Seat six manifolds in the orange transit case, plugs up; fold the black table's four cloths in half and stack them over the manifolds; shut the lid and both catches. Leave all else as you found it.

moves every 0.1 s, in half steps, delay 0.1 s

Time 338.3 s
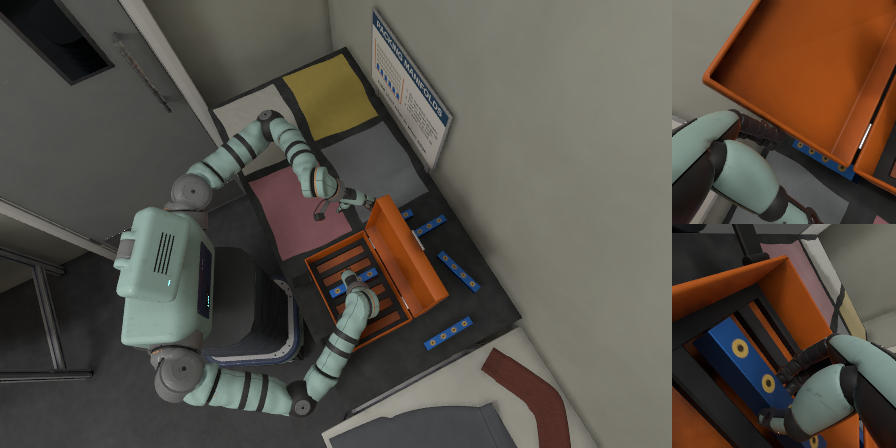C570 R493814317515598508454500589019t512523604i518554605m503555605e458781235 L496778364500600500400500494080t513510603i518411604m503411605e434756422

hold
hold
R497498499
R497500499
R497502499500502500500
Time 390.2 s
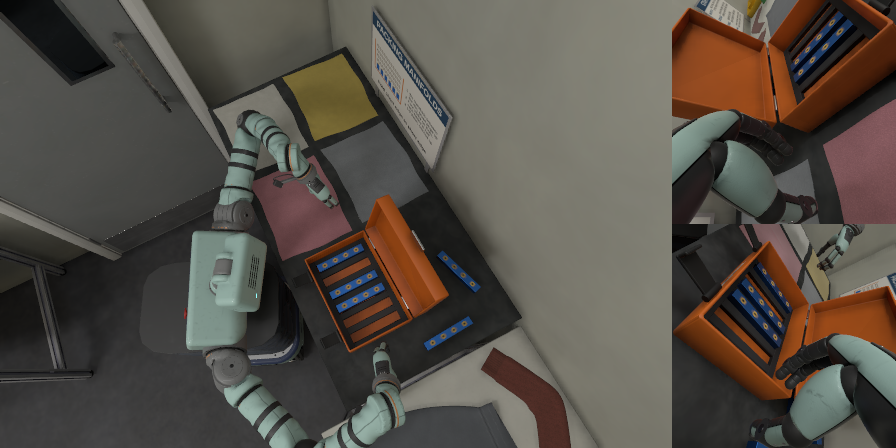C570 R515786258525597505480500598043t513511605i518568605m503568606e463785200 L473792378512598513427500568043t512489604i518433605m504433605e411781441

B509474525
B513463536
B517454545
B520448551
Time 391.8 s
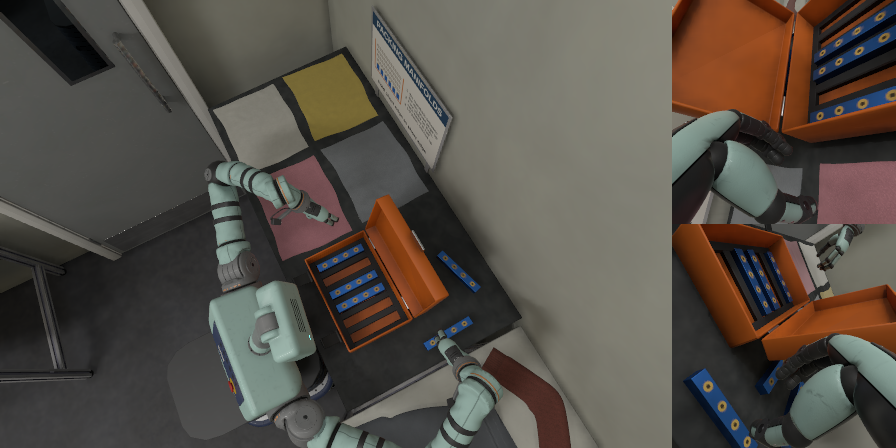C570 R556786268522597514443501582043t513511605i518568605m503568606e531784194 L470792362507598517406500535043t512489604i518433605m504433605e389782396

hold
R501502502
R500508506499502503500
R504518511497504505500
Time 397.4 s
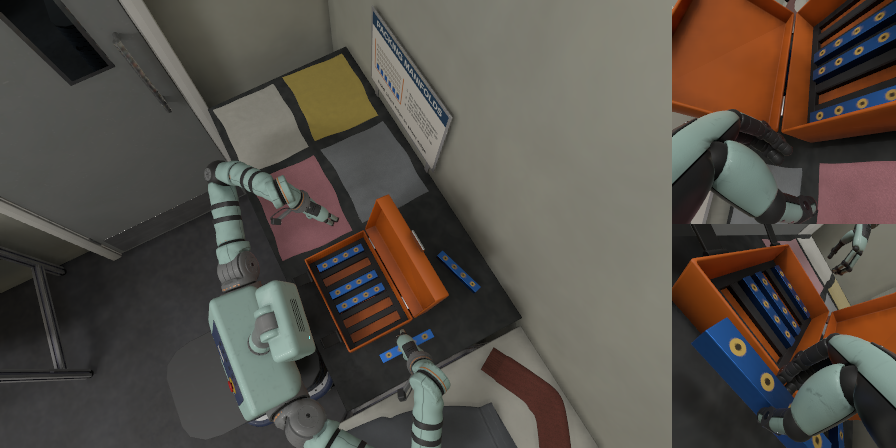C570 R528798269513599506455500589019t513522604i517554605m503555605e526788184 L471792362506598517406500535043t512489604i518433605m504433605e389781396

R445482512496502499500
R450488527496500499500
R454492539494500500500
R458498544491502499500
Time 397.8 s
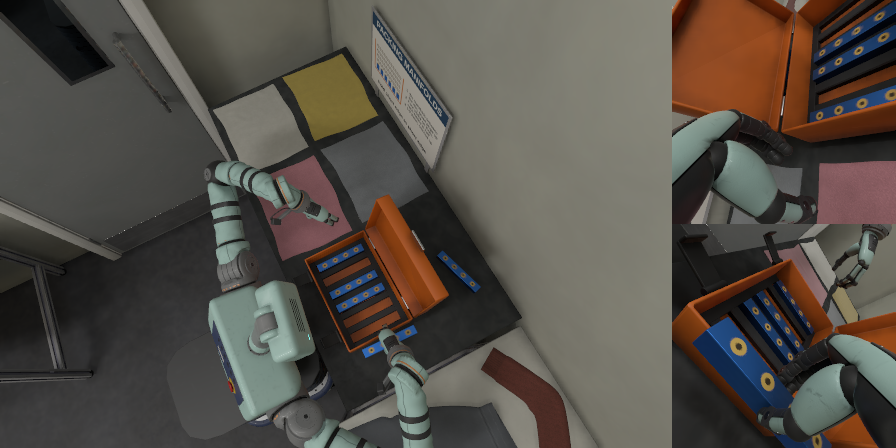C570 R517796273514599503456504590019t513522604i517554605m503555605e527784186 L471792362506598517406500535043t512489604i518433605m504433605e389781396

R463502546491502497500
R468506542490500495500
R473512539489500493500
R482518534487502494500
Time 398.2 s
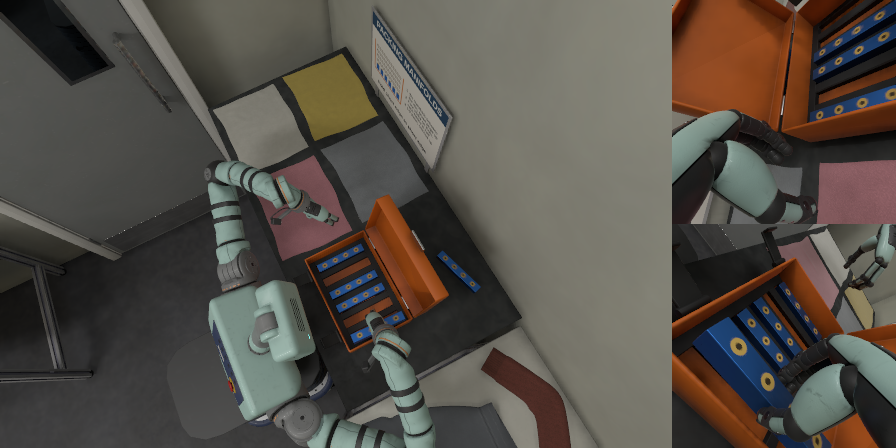C570 R510797283517598494457513589019t513523604i517554605m503555605e532780200 L471792362506598517406500535043t512489604i518433605m504433605e389781396

R487522525488500496500
R490526514490498495500t501522492i500485494
R494528506490498495500
R497526499492498496500
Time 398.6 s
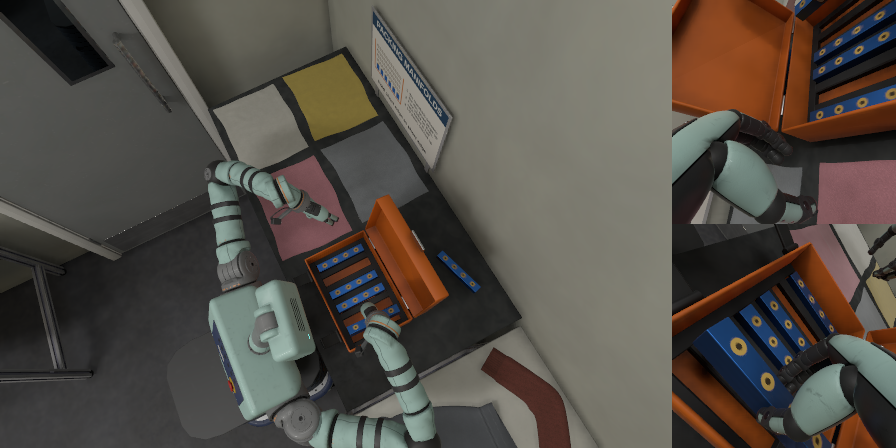C570 R507804288521597484457523587019t513523604i517554605m503555605e534779210 L471792362506598517406500535043t512489604i518433605m504433605e389781396

R500526494495498497500t502524492i500484494
R502524493497498499500t502525491i500483494m500491497
R502520493
R500516494
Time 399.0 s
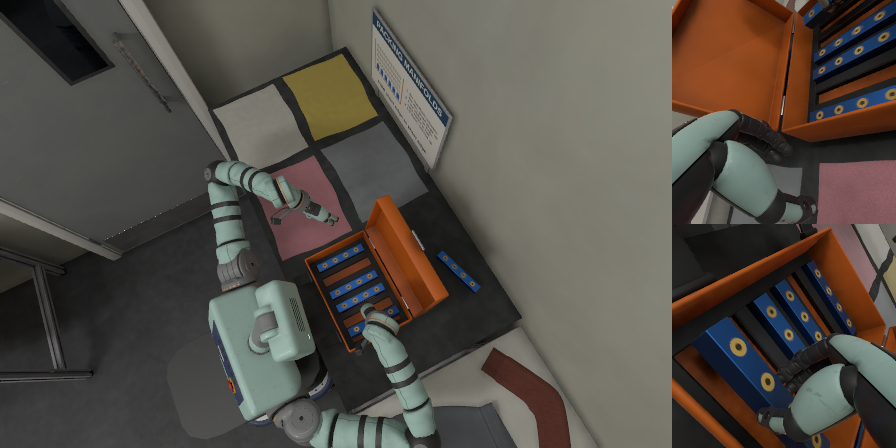C570 R508810287522596481456527586019t513523604i518554605m503555606e534781211 L471792362506598517406500535043t512489604i518433605m504433605e389781396

R499512496t502523491i498484494
R499506496t502522492
R499502496i499485495m501492497
hold
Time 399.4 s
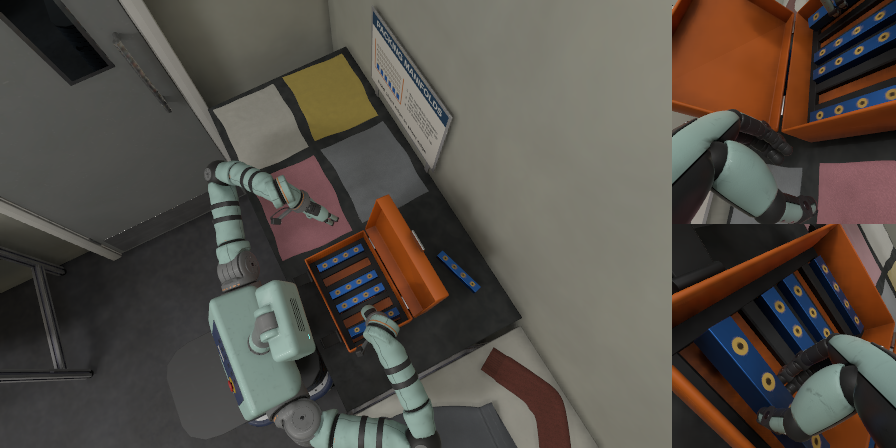C570 R508813287522596481456527586019t513523604i517555605m503555606e535784210 L471792362506598517406500535043t512489604i518433605m504433605e389781396

hold
Rt501521493
hold
Rt501520493i499486495
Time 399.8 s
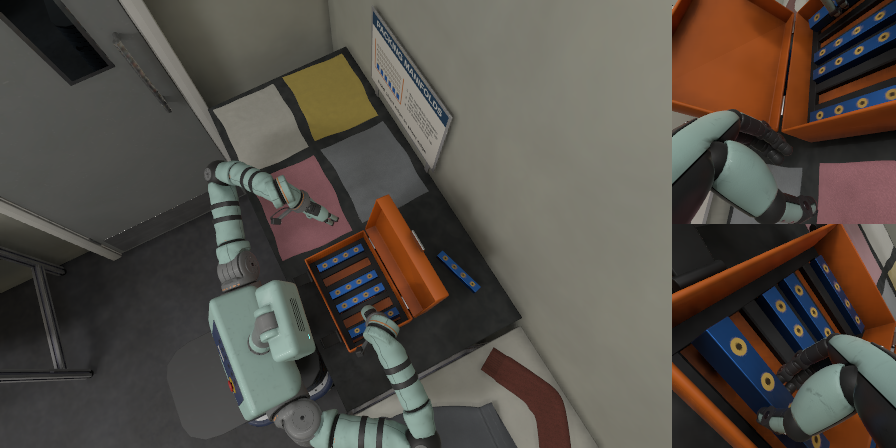C570 R508813287522596481456527586019t513523604i518555605m504555606e535784210 L471792362506598517406500535043t512489604i518433605m504433605e389781396

hold
R499496498
R501496496
hold
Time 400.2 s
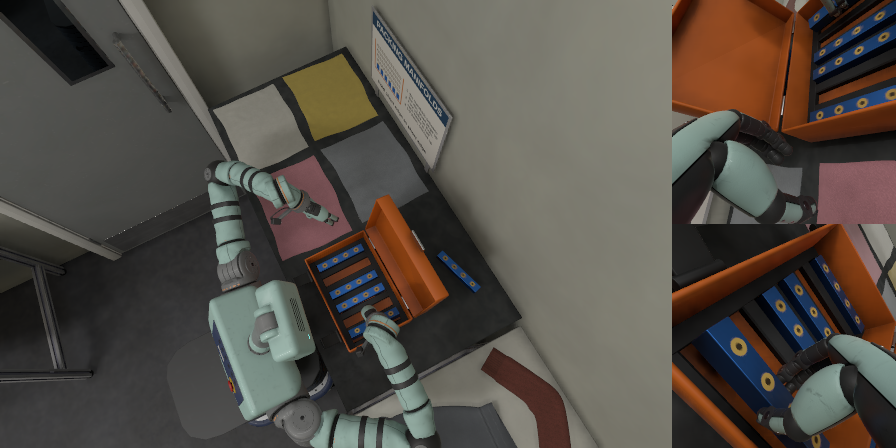C570 R508813287522596481456527586019t513523604i518555605m504555606e535784210 L471792362506598517406500535043t512489604i518433605m504433605e389781396

hold
R497496499
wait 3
R499498496
R499500496
R499500496499500498500
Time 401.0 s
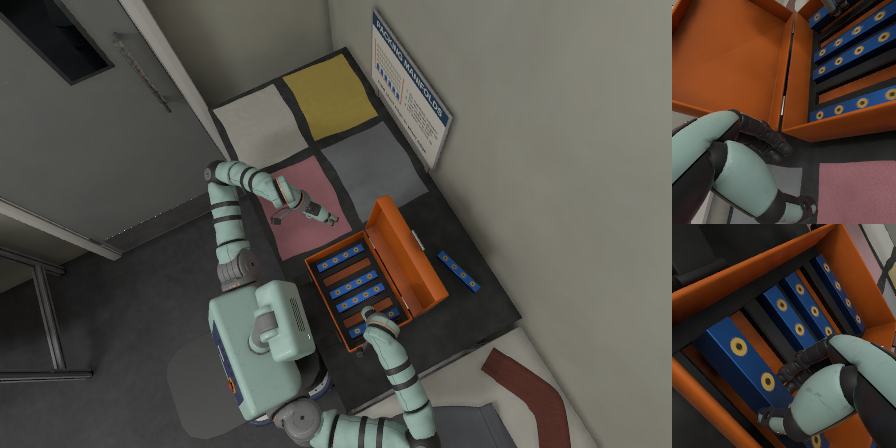C570 R508814286522596481456527586019t513523604i518555605m504555606e535784210 L471792362506598517406500535043t512489604i518433605m504433605e389781396

R499500496
R499502496
R497506497
R497506499
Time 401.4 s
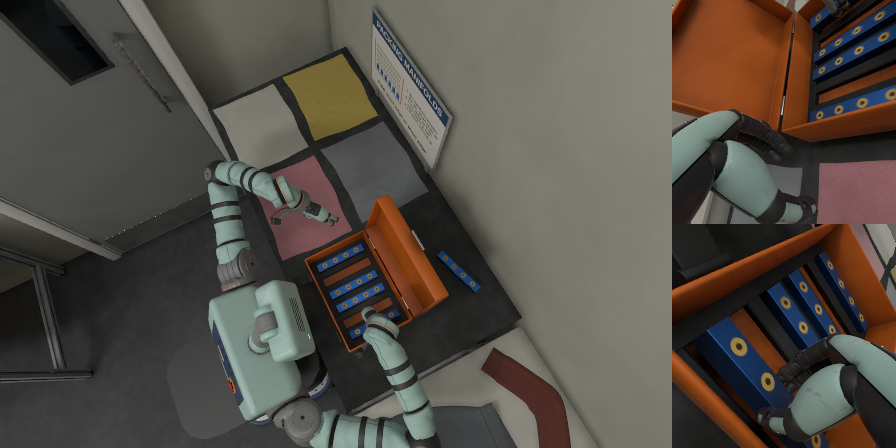C570 R508815286523595481457528586019t513523604i518555605m504555606e535785209 L470792362506598517406500535043t512489604i518433605m504433605e389781396

R499506498
R499504498
R497500499
R497498499
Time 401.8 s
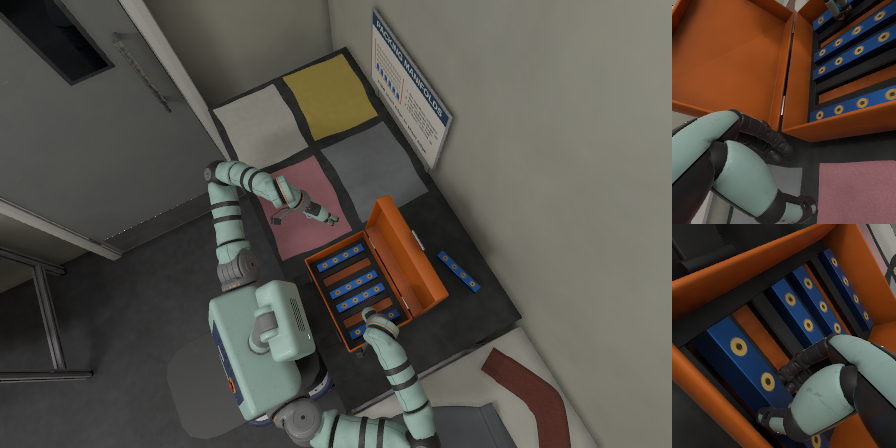C570 R508817286523595481457528586019t513523604i518554605m504555606e535786209 L471792362506598517406500535043t512489604i518433605m504433605e389781396

Rt502521493i499486495m500492496
hold
hold
R499498498t502524492i500485495m500491497
R499502498t502519494i500488496m500493498
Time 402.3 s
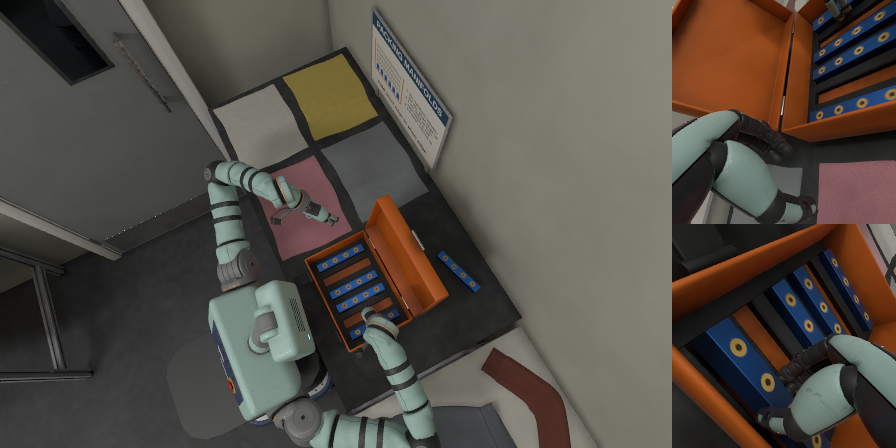C570 R508817286523595481457528586019t513522604i517554605m504555605e535786209 L470792362506598517406500535043t512489604i518433605m504433605e389781396

Rt501506499i500496499m500498499
Rt500499500i499501500m500501500
Ri500502500m500502500
R499500496t500500499i500503500m500503500
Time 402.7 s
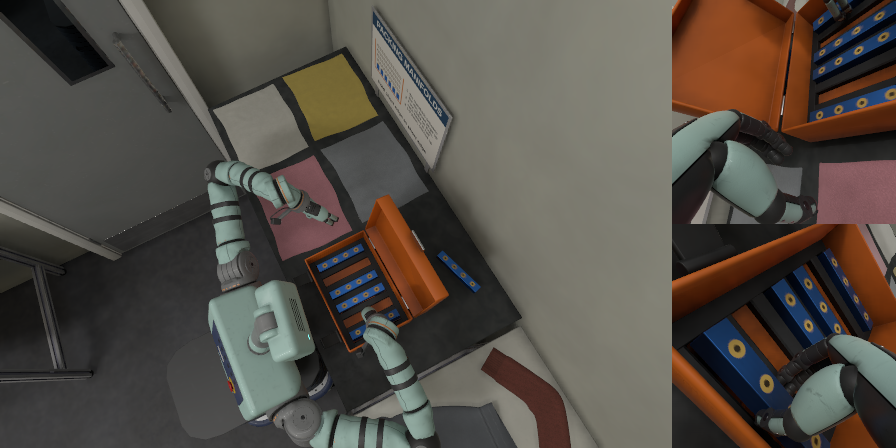C570 R508817286523596481457527586021t513520605i517554605m503555605e535787209 L470792362506598517406500535043t512489604i518433605m504433605e389781396

Rt500499500i500504501m500503500
Rt500497500i500508501m500506500
Ri500509501
Ri501511501m500503500
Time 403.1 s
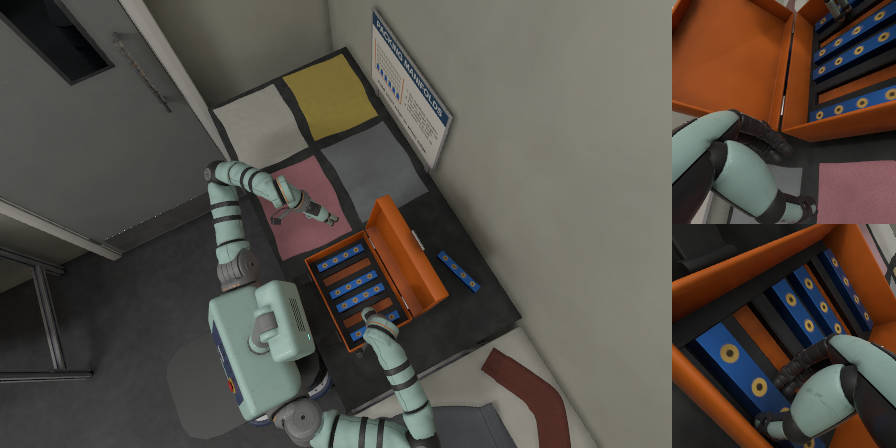C570 R508817286523596481457527586027t513517605i517554605m503559605e535787209 L470792362506598517406500535043t512489604i518433605m504433605e389781396

Rt500501500i501511501m500502500
Rt500501500i501511501
R498500501i501511501
R498496501i501511501
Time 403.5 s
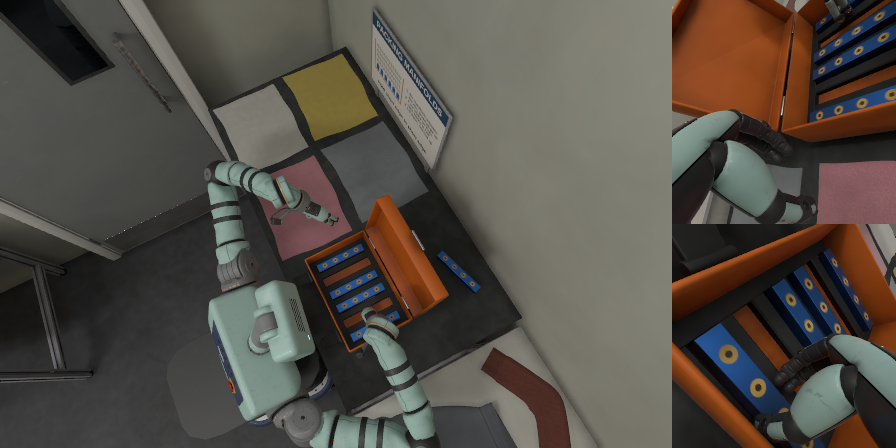C570 R508817286523595481457527586031t513517605i518559604m503562605e535786209 L470792362506598517406500535043t512489604i518433605m504433605e389781396

R498492501i501511501
R496488501
R495482504502500499500i500505501
R497474503i500497500
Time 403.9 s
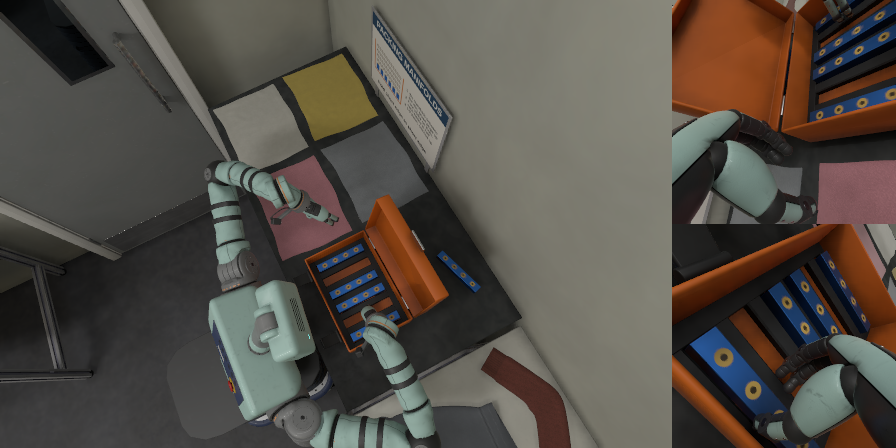C570 R508815286523595481457527586036t513517605i518569605m503562605e535785210 L471792362506598517406500535043t512489604i518433605m504433605e389781396

R496468501503500501500i499493500
R498464501504500501500t500499500m500501500e499494504
R499458498509502501500
R501454496509504503500t500498500i500500499m500502500
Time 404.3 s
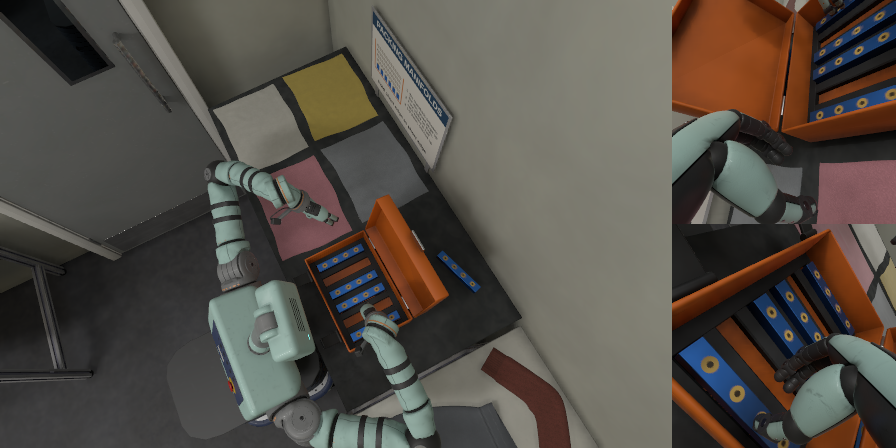C570 R508809287522596484457525587034t513517605i518564606m503563605e534783211 L470792362506598517406500535043t512489604i518433605m504433605e389781396

R508454487509504503500i500501500
R516460478511506503500t500497500i500502500m500502500
R525468468511510503500
R533476459509512503500t500497500i500502500m500502500
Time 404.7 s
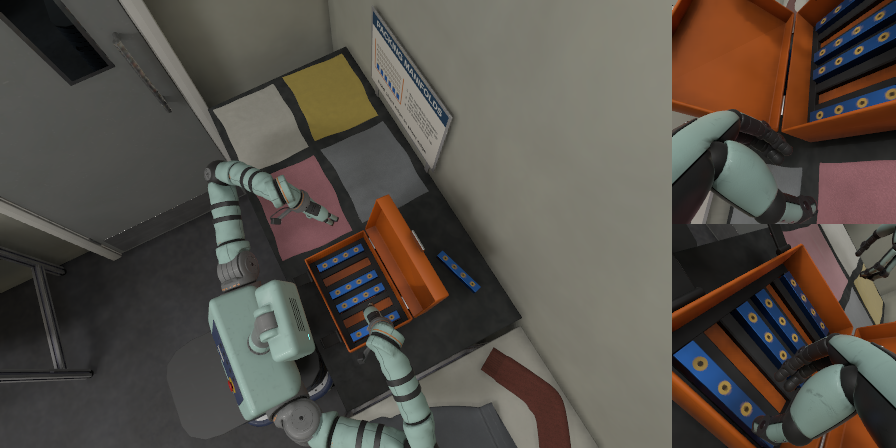C570 R510800284520598491460516590037t513514605i518565605m503565605e533780205 L470792362507598517406500535043t512489604i518433605m504433605e389781396

R539480453508512504500
R543484452508512504500t500498500i500502500m500502500
R547486457508514506500
R550490460506516506500t500499500
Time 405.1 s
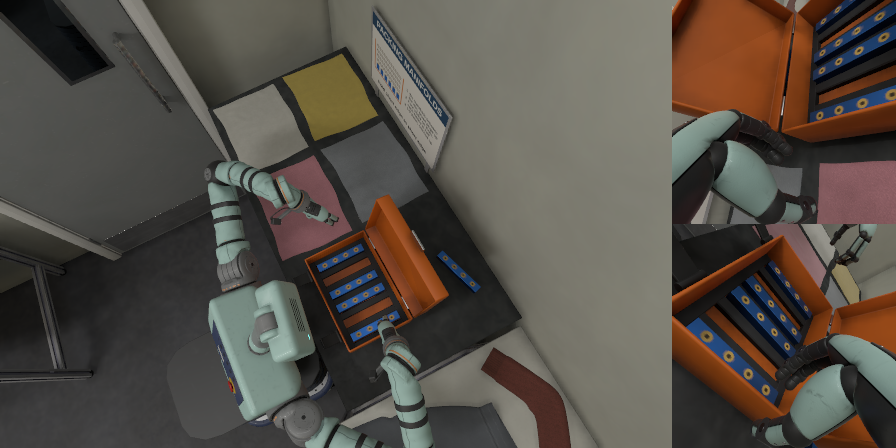C570 R519796275516599496468509595042t513512605i518567605m503567605e529781191 L471792362507598517406500535043t512489604i518433605m504433605e389781396

R556494466504518507500t500499500i500501500
R559496474503520509500
R563498479503520509500
R562500483503520509500
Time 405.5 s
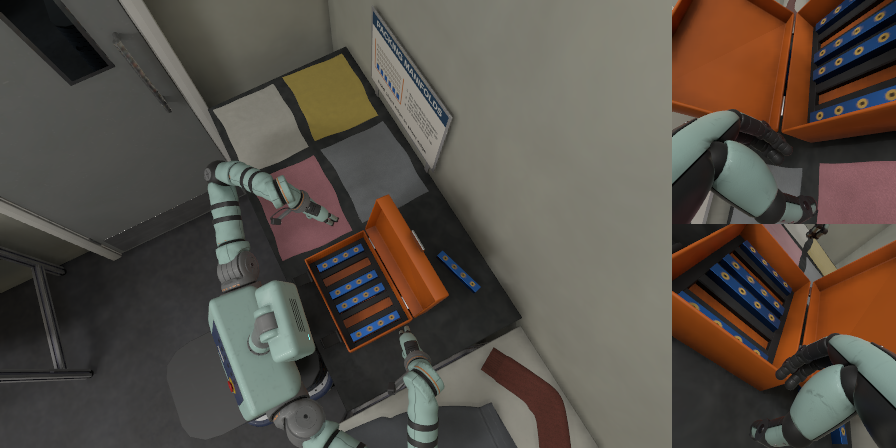C570 R532795268508600498482503598043t513511605i518567605m503567605e525782182 L471792362507598517406500535043t512489604i518433605m504433605e389781396

R554502484501518510500
R544500487501516508500
R531498492501512504500
R519498494501508502500
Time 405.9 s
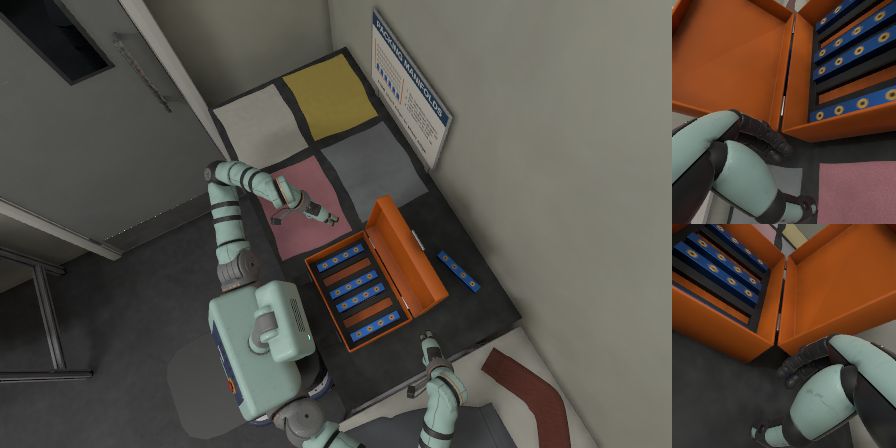C570 R543796265500600499495501600043t513511605i518568605m503567605e524783181 L471792362506598517406500535043t512489604i518433605m504433605e389781396

hold
hold
hold
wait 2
R498498501
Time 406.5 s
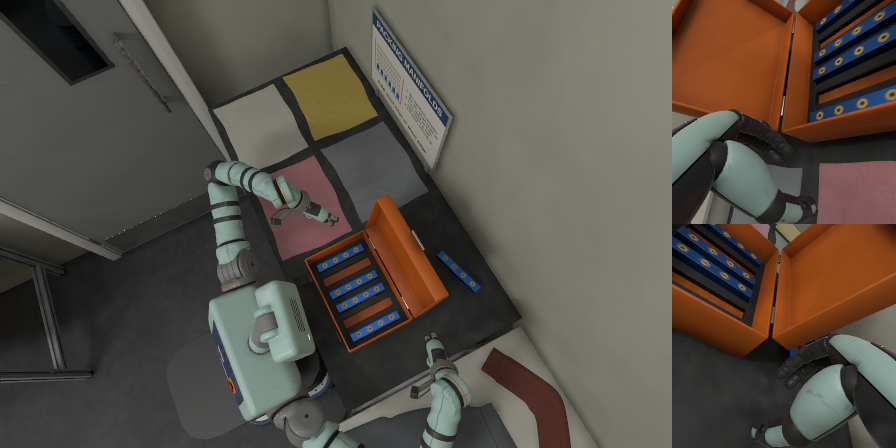C570 R545796265500600499497501600043t513511605i518568605m503567605e524783181 L471792362506598517406500535043t512489604i518433605m504433605e389781396

hold
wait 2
R506498500501502502500
R516500503501506504500
R528504509502514506500
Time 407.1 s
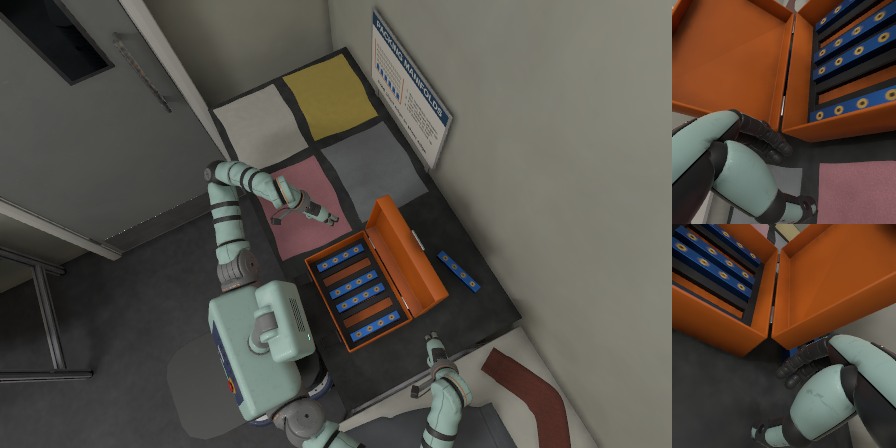C570 R546796265499600500498500600043t513511605i518568605m503567605e525784181 L470792362506598517406500535043t512489604i518433605m504433605e389781396

R542506513501520508500
R556508515501524510500
R563510517504526511500
R565510516504528511500
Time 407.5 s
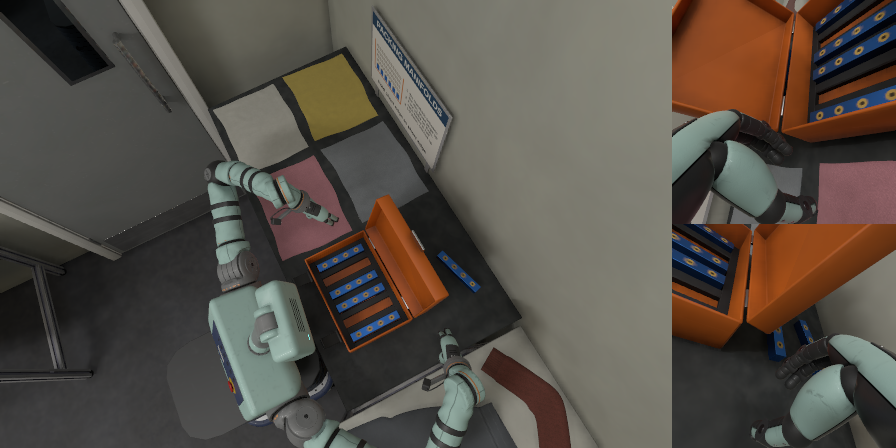C570 R555798268492600501511500599043t513511605i518568605m503567605e527785186 L471792362506598517406500535043t512489604i518433605m504433605e389781396

R565512518504530511500
R560510522503528509500
R558510527503526509500
R550510536503526508500
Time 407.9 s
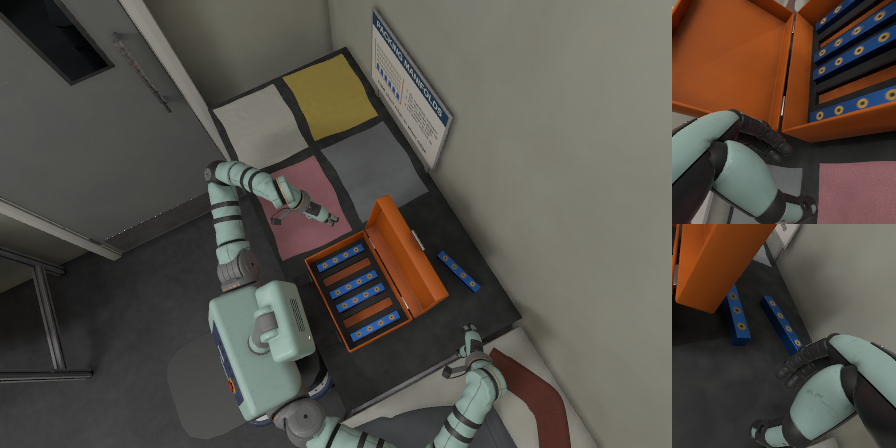C570 R569801273483598506532500595043t513511605i518568605m503567605e531787194 L471792362506598517406500535043t512489604i518433605m504433605e389781396

R544510542504526505500
R537508547506524504500
R532508551504522505500
R532508552504522505500
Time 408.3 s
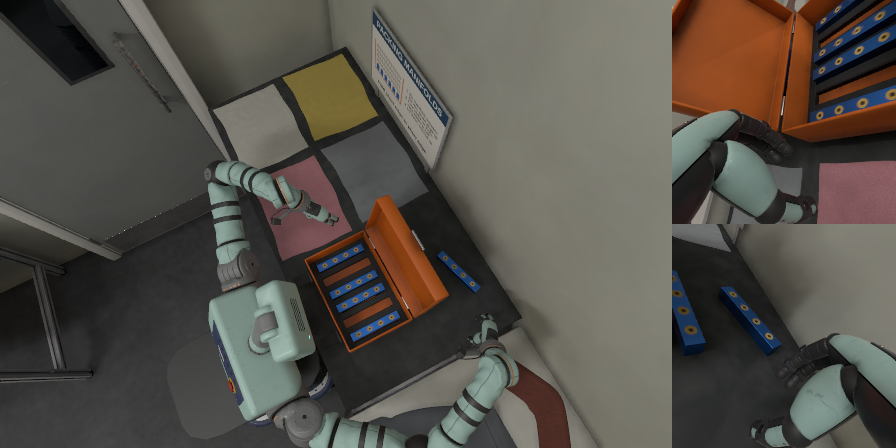C570 R580804282478597512549500587044t513511605i518568605m503567605e534788204 L471792362506598517406500535043t512489604i518433605m504433605e389781396

R531508555505522503500
R524508553504520501500
R515506550503518501500
R505506547503514501500
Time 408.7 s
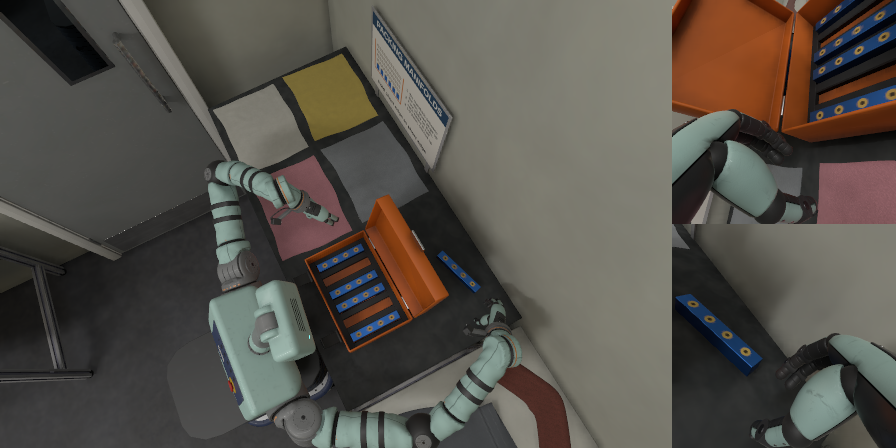C570 R586806295476596518562500579044t513511605i518568605m503567605e536788217 L471792362506598517406500535043t512489604i518433605m504433605e389781396

R495504548502512499500
R488504546502510499500
R483504544502508499500
R480504542502508499500
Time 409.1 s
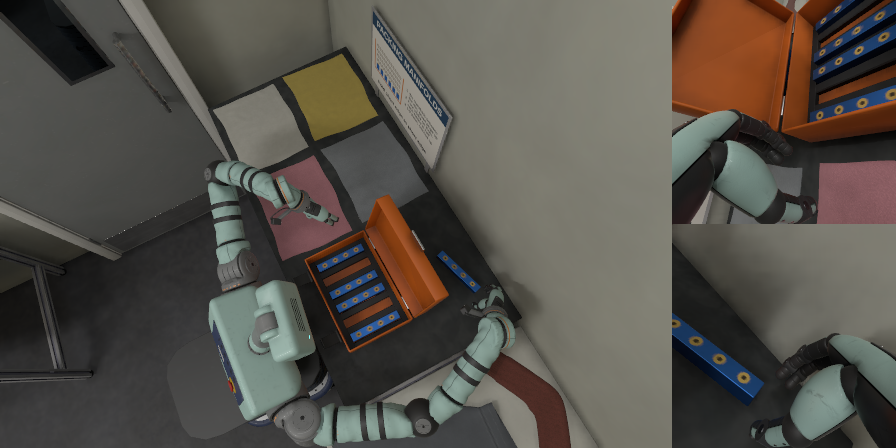C570 R586808306477595521569501573044t513511605i518568605m503567605e535788225 L471792362506598517406500535043t512489604i518433605m504433605e389781396

R480504541499508498500
R481504538499506498500
R480504536502504499500
R483506531
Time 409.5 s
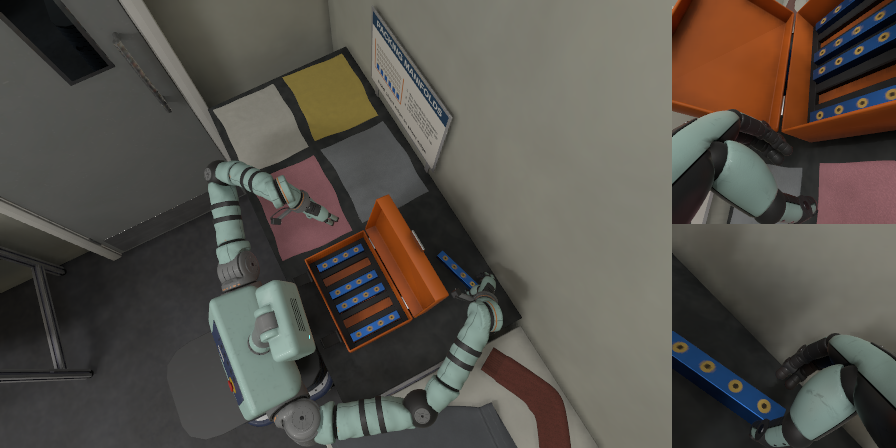C570 R583810315479595522573500569044t513511605i518568605m503567605e535789230 L471792362506598517406500535043t512489604i518433605m504433605e389781396

R484508527500502500500
R484508522
R486506515
R491502509
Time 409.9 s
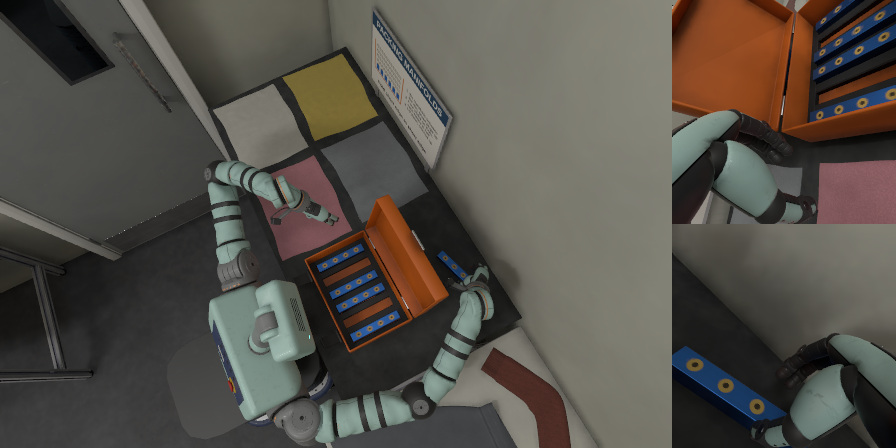C570 R579812322479595523574500568044t513511605i518568605m503567605e534789234 L471792362506598517406500535043t512489604i518433605m504433605e389781396

R493500504
hold
hold
hold
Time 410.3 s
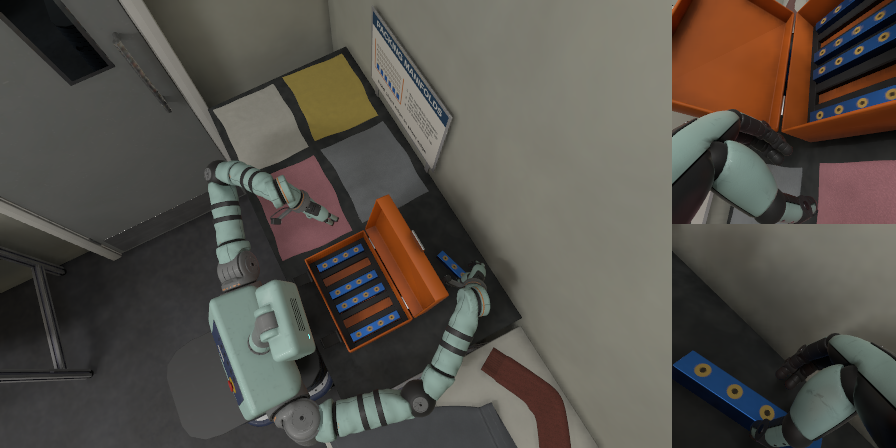C570 R578813324479595523574500568044t513511605i518568605m503567605e534790235 L471792362506598517406500535043t512489604i518433605m504433605e389781396

hold
hold
R499498496
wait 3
R495498497
R494502500
R492508503
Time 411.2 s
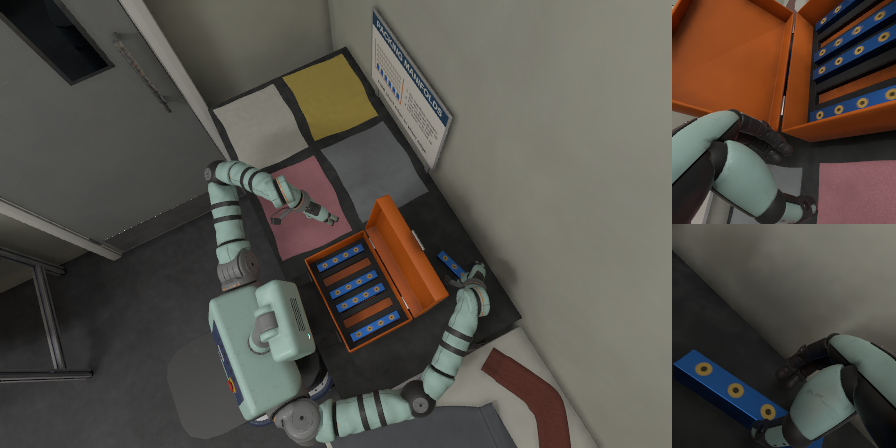C570 R578814324479595523574500568044t513511605i518568605m503567605e534790235 L471792362506598517406500535043t512489604i518433605m504433605e389781396

R489514504i500499500
R489516506
R491516505t500501500
R492516503t500505500i500497500m500498500
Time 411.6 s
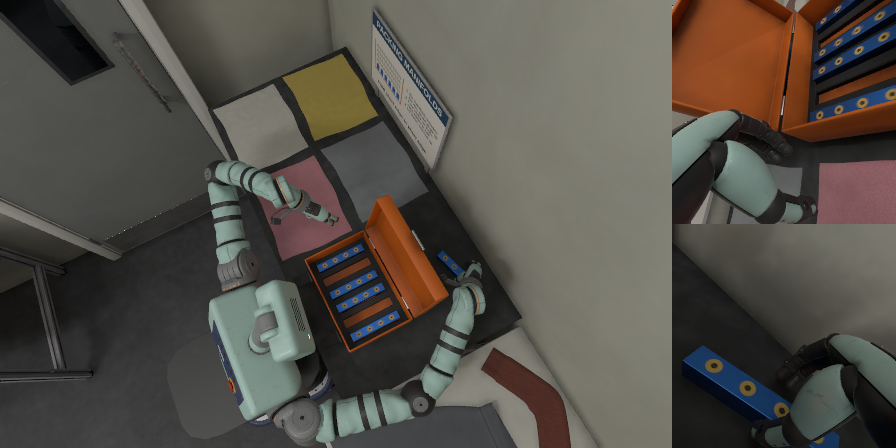C570 R576817325479595523574500568043t513511605i518567605m503567605e534792235 L471792362506598517406500535043t512489604i518433605m504433605e389781396

R494512500t500502500i500499500
R496508499t500505500i500497500
R497504499t500499500i500501500
R497500499500502500500
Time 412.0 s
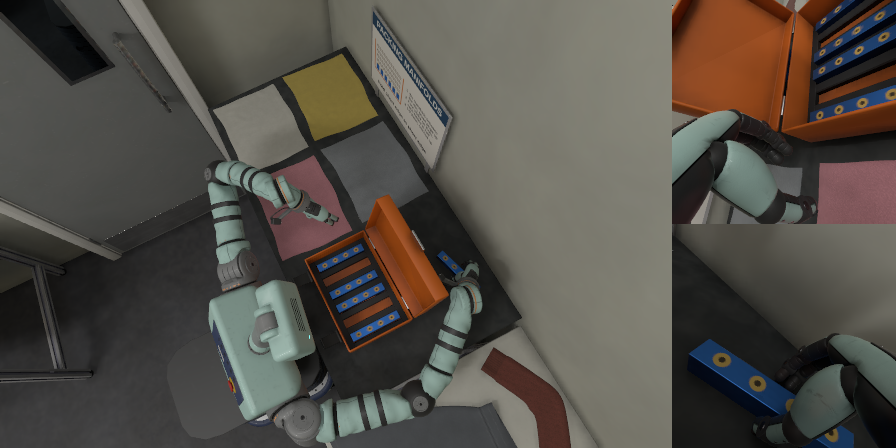C570 R576821326479595523574500568038t513515605i518565605m503565605e534794235 L471792362506598517406500535043t512489604i518433605m504433605e389781396

Ri500501500
hold
Rt500503500i500497500m500497500
Rt500509500i500492500m500491500
Rt500512500i500488500m500488500
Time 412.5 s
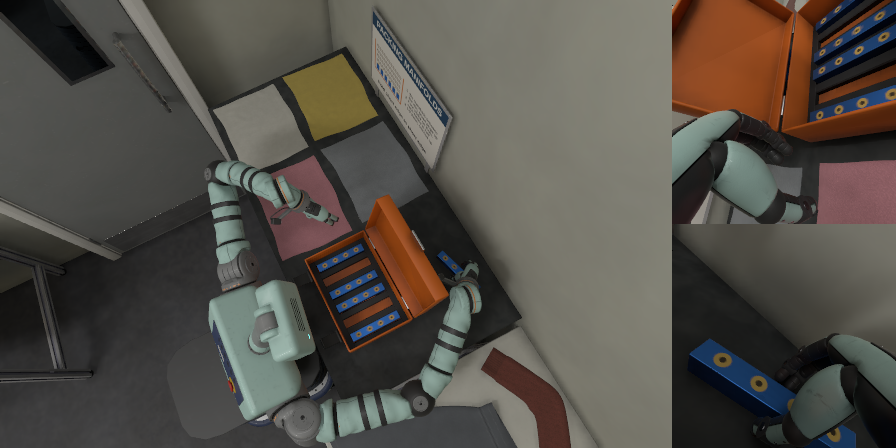C570 R575821326479595523574500567037t513514605i518564605m503564605e534794235 L470792362506598517406500535043t512489604i518433605m504433605e389781396

Rt500504500i500498500m500499500
Rt501513497i500492498m500496499
Rt502522492i499487495m501493497
Rt503528488i499482493m501490496
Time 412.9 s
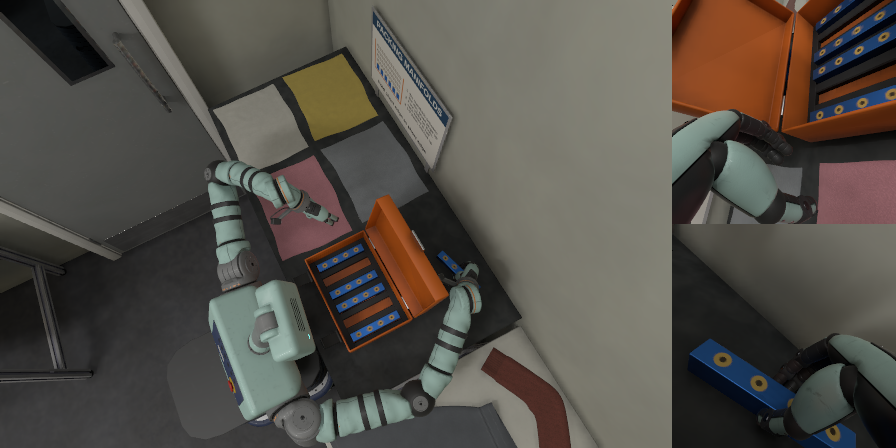C570 R575821326479595523574500567021t513523604i518557605m503557605e534794235 L470792362506598517406500535043t512489604i518433605m504433605e389781396

Rt503526489i499483494
Rt503526489i500482494m500490496
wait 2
R499494496
R499492496
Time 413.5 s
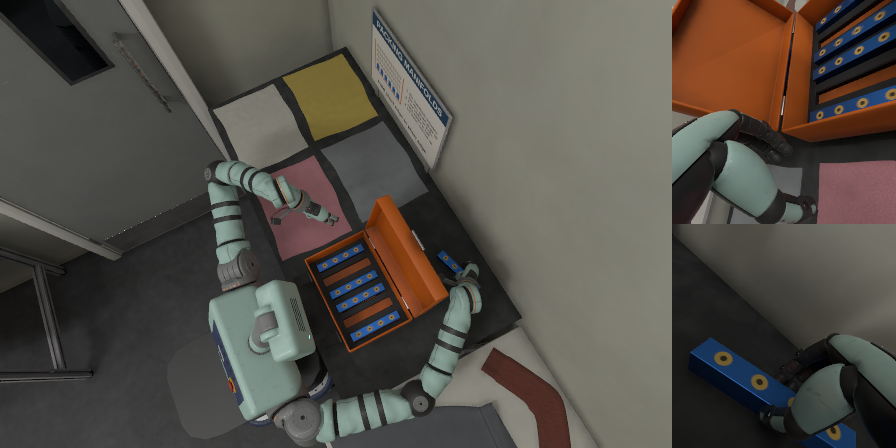C570 R576821326479595523574500567019t513524604i518556605m503556605e534794235 L471792362506598517406500535043t512489604i518433605m504433605e389781396

R500486494
R503480491
R507478483502498499500
R513476475e502488493
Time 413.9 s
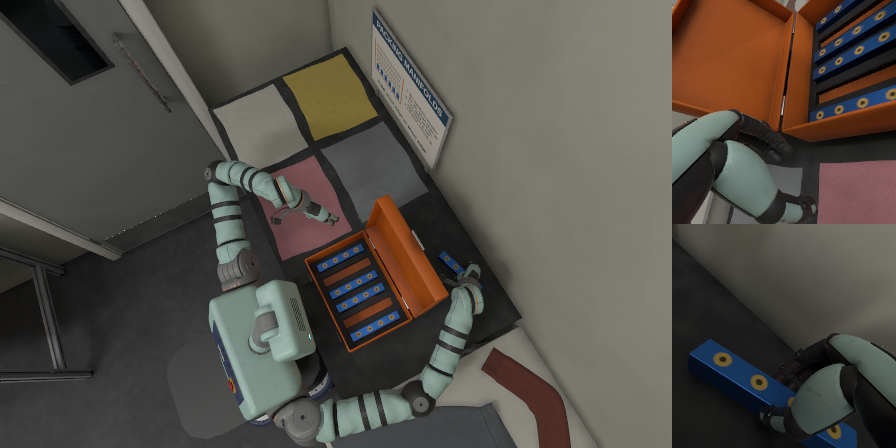C570 R576819325479595523574500567019t513524604i518556605m503556605e534793235 L471792362506598517406500535043t512489604i518433605m504433605e389781396

R520478466500498500500
R526480458500498500500
R530482450500496500500
R530482446500496500500
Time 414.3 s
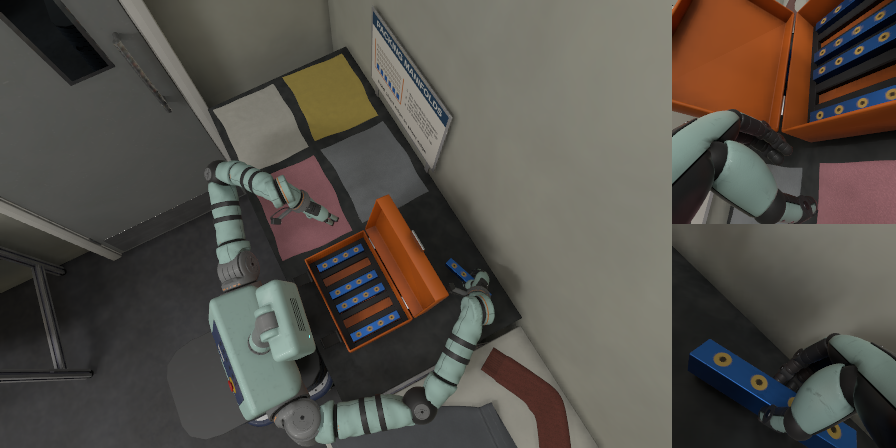C570 R582815317479595523573500569019t513524604i518556605m503556605e535791231 L471792362506598517406500535043t512489604i518433605m504433605e389781396

R528482444500494500500
R523484442500492500500
R513484439500490500500
R505482433500488500500
